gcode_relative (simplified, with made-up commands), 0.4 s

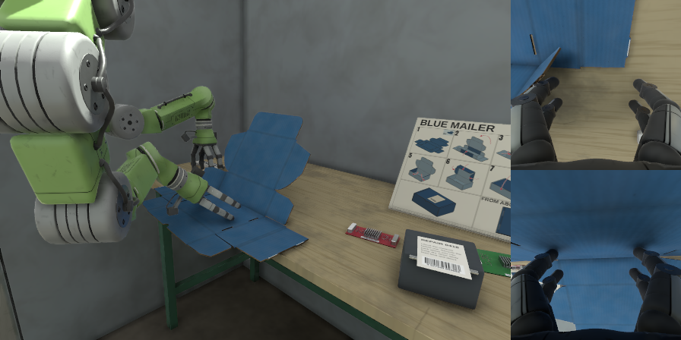R 423 -25 829, 79 -8 -61, 10 99 0, 111, tips 18 -63 147, 18 63 146, -18 62 147, -18 -62 147. L 547 233 852, -4 -10 -99, 5 99 -10, 109, tips 19 63 147, 18 -62 147, -18 -63 147, -18 63 146. Base. Camera -53 -681 1165, 65 70 -28, 74 -68 1

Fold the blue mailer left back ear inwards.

T1 G91 G1 X-0.4 Y0.2 Z0.2 A0.0 B0.0 C0.0 S95.8
T2 G91 G1 X-46.9 Y-26.2 Z12.0 A0.6 B-9.0 C0.1 S110.1
